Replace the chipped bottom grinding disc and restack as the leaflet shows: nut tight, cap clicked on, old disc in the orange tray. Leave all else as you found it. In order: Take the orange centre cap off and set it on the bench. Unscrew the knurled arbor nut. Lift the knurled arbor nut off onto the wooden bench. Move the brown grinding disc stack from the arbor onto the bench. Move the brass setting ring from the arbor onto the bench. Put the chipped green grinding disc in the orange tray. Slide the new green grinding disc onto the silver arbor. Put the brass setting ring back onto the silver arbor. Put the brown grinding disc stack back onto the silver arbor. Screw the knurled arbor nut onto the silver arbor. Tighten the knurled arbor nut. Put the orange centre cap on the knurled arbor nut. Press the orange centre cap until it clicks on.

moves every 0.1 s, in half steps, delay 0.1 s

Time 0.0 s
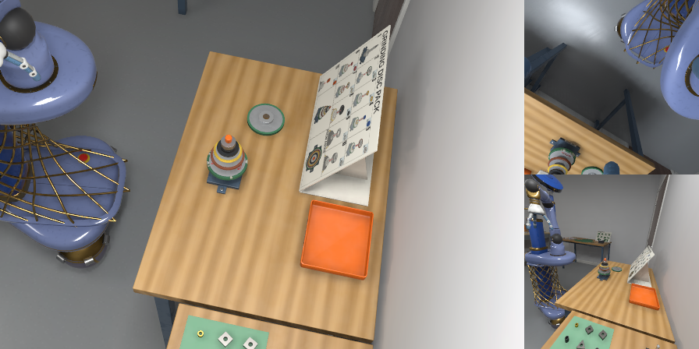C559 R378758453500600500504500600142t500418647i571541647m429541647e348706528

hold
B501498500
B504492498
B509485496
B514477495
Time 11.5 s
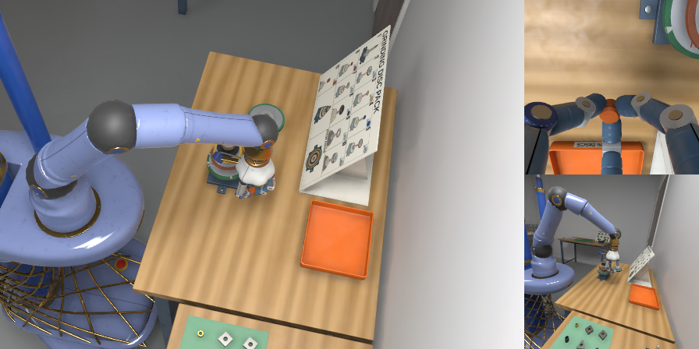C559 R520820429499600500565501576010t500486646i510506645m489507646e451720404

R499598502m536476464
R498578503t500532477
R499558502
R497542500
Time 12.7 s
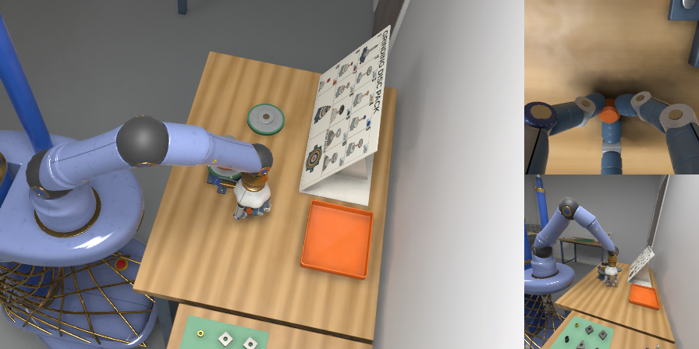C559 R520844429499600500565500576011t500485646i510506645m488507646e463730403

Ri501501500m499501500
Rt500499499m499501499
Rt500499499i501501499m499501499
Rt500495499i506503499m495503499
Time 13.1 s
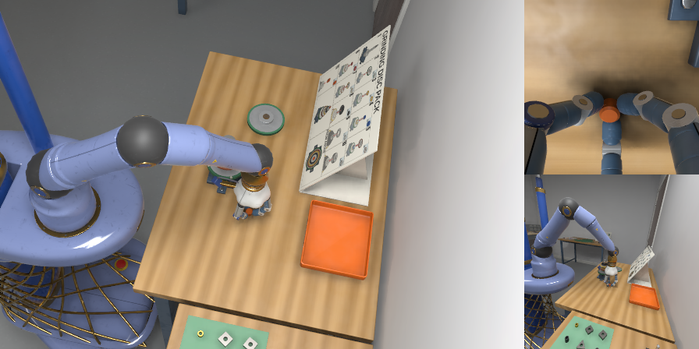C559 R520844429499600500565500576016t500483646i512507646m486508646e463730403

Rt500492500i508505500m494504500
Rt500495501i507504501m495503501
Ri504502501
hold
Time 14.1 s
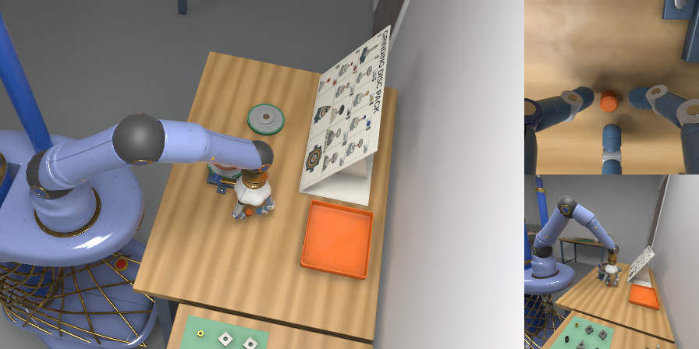C559 R520840429500600500566500575040t500472647i524514647m476514647e461727403

R500402500500540500500
R500400500500540500500
R498400506500540500500
R493404517499540502500e463476517
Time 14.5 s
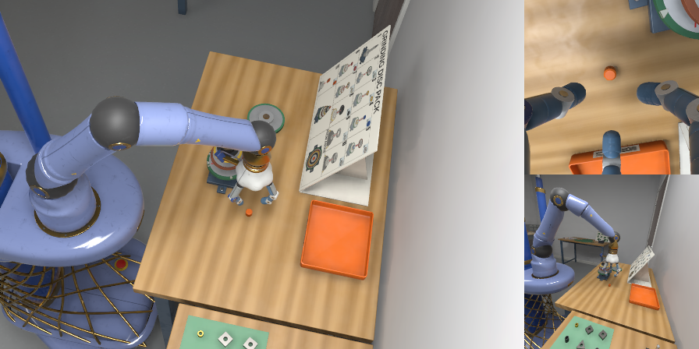C559 R520820429500600500583500556052t500466647i529517647m471517647e451719406

R482416539500540503500
R472432559500540503500
R463458577500540500500
R458480585500540500500
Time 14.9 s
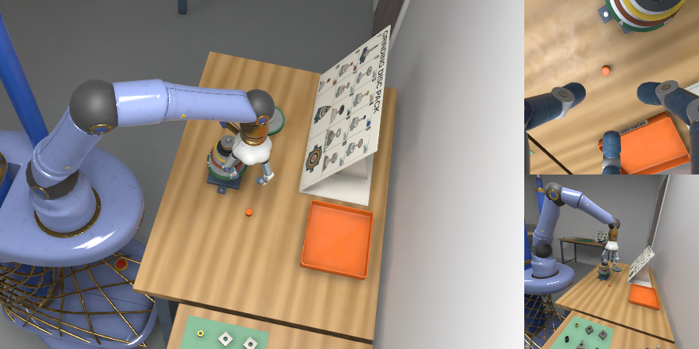C559 R515800439500600500597500525052t500466647i530517647m470517647e441713414

R456494587500540500500
R460504582500540503500
R468518564502538501500
R478534544502540501500
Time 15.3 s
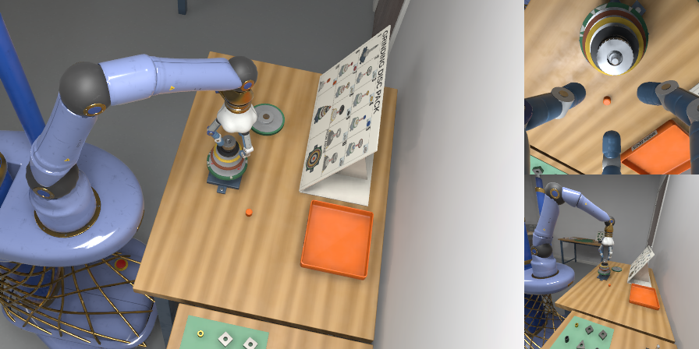C559 R507799455500600500600500500052t500466647i530517647m470517647e438712419

R488540523500540500500
R496538509500540500500
R498522499501546498500
R498506499501556498500
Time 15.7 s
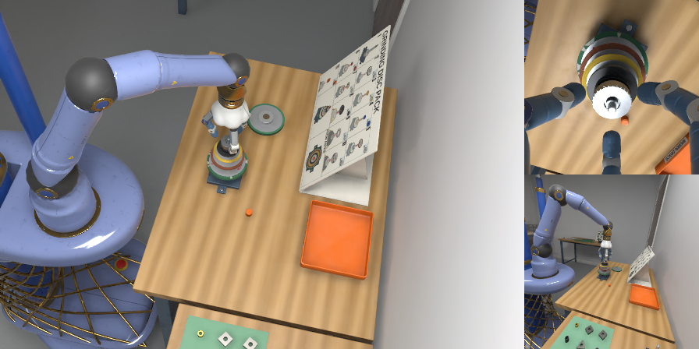C559 R504807461499600500595501470052t500466647i530517647m470517647e440713422

R500500500500576500500
R500500500500592500500
R501500498500600500500
R500498500500602500500
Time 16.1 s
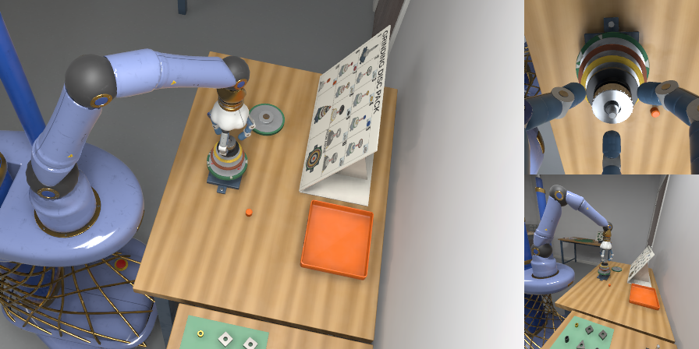C559 R504808461499600500566500425052t500466647i530517647m470517647e440712424

R500498500498602499500
R500500500498602499500
R498500499500604500500
R500500500500604500500
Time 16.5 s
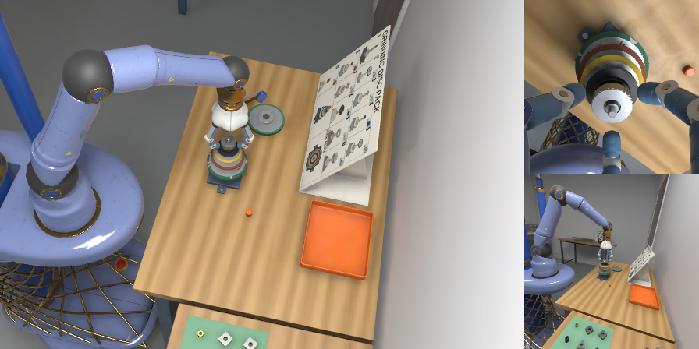C559 R504808461500600500497500400052t500466647i530517647m470517647e438712426

R500500500500604500500
R500498500498596499500
R498498499499574502500
R498500499499550502500e495500516
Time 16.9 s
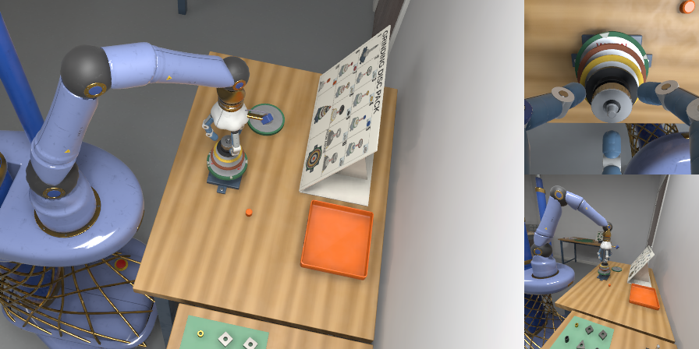C559 R504808461500600500429500430052t500466647i530517647m470517647e437712429

R501502498500538500500e486500539
R500508500498522499500e485502541
R499518502498508499500
R501516498
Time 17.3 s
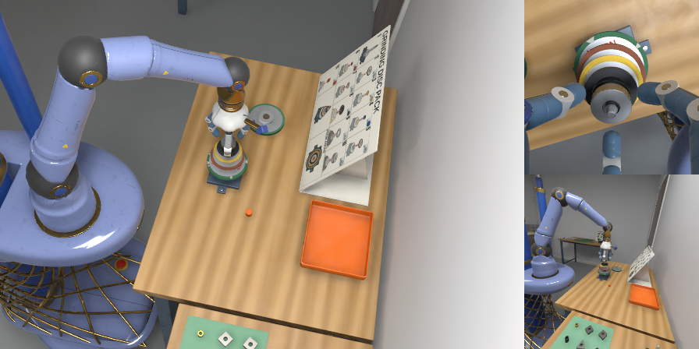C559 R503809461499600500411499454052t500466647i530517647m470517647e435712435

hold
hold
hold
R500500500
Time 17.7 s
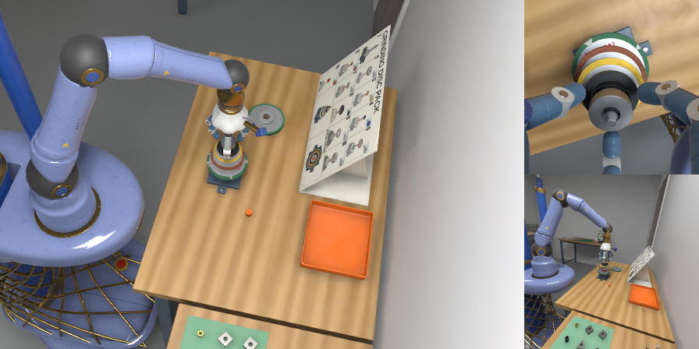C559 R504811461500600500411500454052t500466647i530517647m470517647e436712435

Rt500505500i496498500m504497500
Ri495498500m505497500
Rt500505500i495498500m505497500
Rt500505500i495497500m505497500
Rt500505500i495497500m505497500
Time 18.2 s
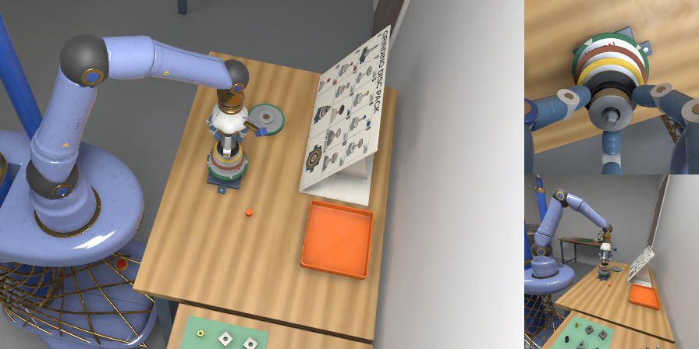C559 R504811461500600500411500454042t500471647i525515647m475514647e436712435

Rt500505500i495497500m505497500
Rt500503500i495497500m505497500
Rt500504499i495497498m505497498
Rt500518492i479488488m522487488
Rt500530483i465480474m535480473
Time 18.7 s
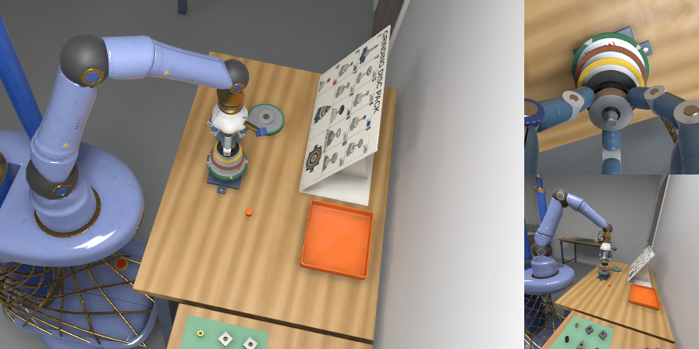C559 R504811461500600500411500454032t500475647i520512647m479512647e436712435

R500500500500496500500t500535478i460477466m541477465
R500498500500486500500m540477466
R498498499500474500500t500533480m539477467
R498498499500460500500
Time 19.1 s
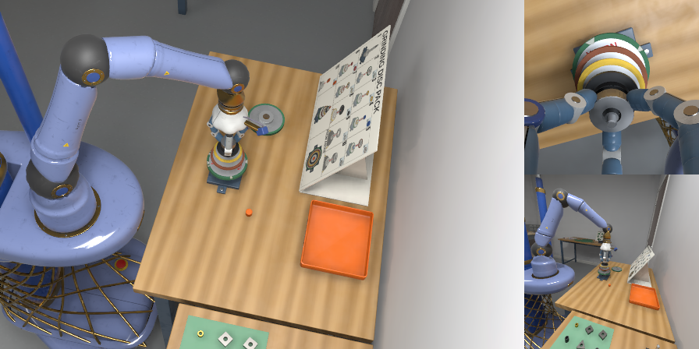C559 R504811461500600500417500445030t500477646i519512646m480511646e436712435

R498498499502446501500i462476468
R498498499502430501500
R498498499500418500500
R497498500500404500500
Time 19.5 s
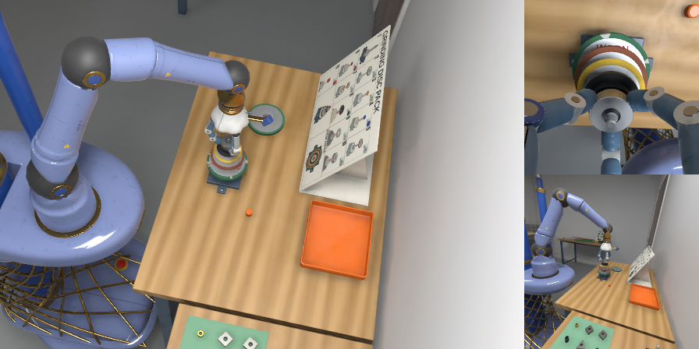C559 R504811461499600500446500416030t500477646i519512646m480511646e436712434

R497498500502392501500
R498498499502386501500
R498498499502388501500
R498498499500388500500
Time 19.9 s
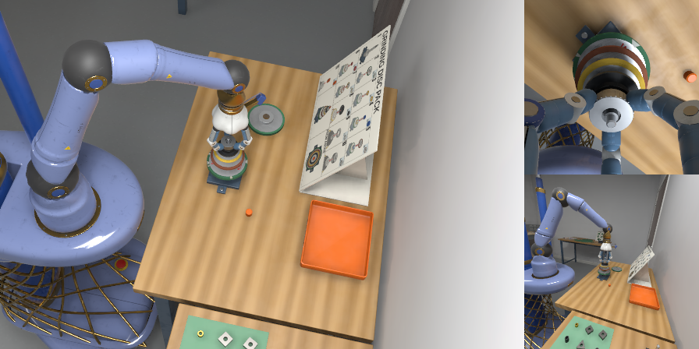C559 R504811461499600500521500402030t500477646i519512646m480511646e437712432

R498498499500388500500
R498498499502388501500
R498498499502388501500
R498498499502388501500
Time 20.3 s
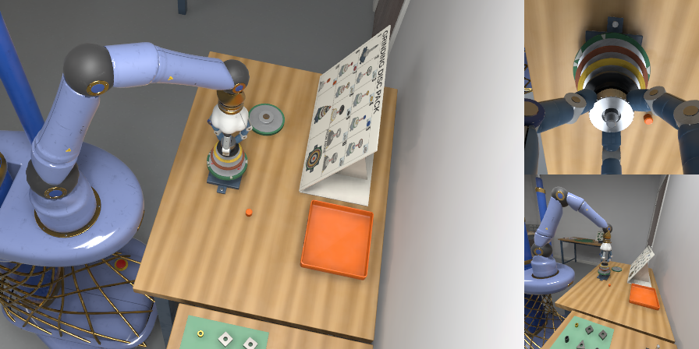C559 R504811461500600500586500450030t500477646i519512646m480511646e438712430

R498498499502388501500
R498498499500388500500
R498498499500388500500
R498498499502386501500
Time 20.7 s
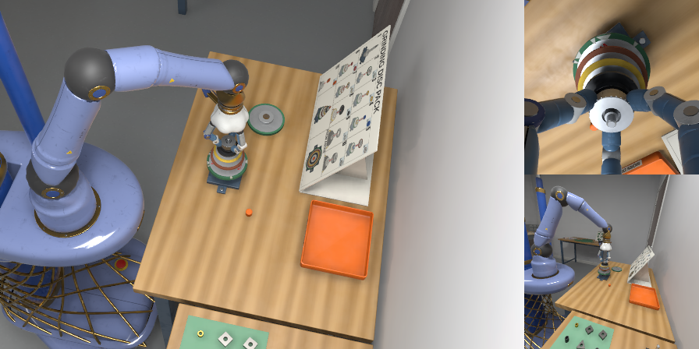C559 R504811461500600500595500530030t500477646i519512646m480511646e439712427

R500498500502388501500
R500498500500388500500
R500498500500388500500
R500498500500388500500
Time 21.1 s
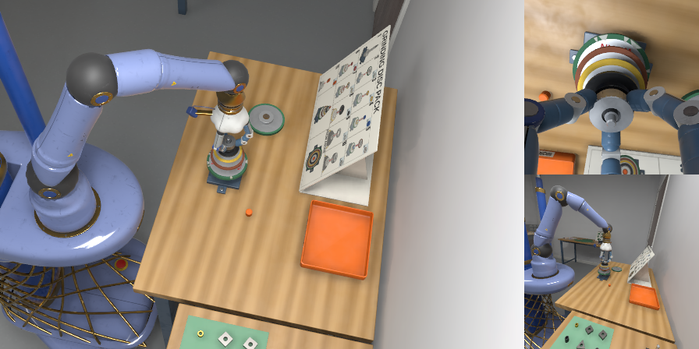C559 R504811461500600500533500595030t500477646i519512646m480511646e440713424

R500498500500388500500
R500498500500388500500
R500498500500388500500
R500498500500390500500
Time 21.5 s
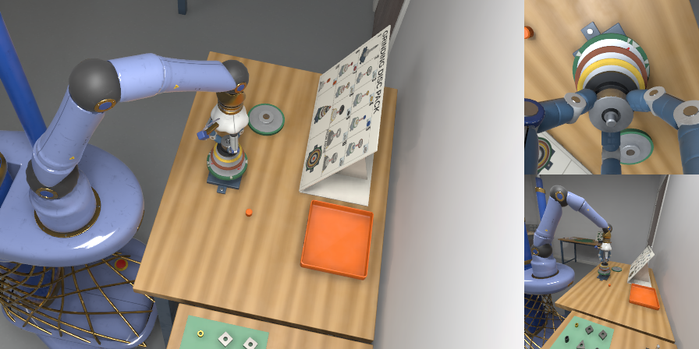C559 R504811461500600500461500592030t500477646i519512646m480511646e442713422

R500498500500388500500
R499498502500388500500
R499498502500388500500i463475468m541479467
R499498502502388501500
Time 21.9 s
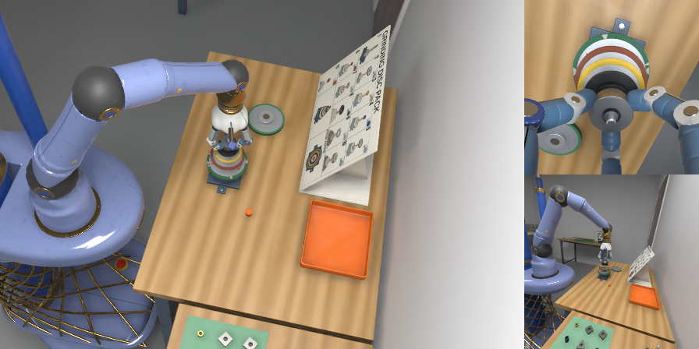C559 R504811461500600500406500533030t500477646i519512646m480511646e443714418

R499498502502388501500
R499498502500388500500
R499498502500396500500e523516462
R497500500502416501500e546538430
